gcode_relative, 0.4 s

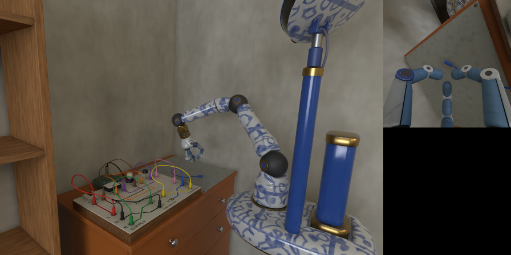R 509 -90 1032, -26 -33 -90, 81 44 -40, 18, tips 0 -17 133, 15 8 133, -15 8 132. Base. Camera -158 940 1439, 55 -81 -18, -82 -57 4

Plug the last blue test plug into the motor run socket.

G91 G1 X19.6 Y-31.9 Z-69.8 A4.5 B7.2 C7.6 S18.4
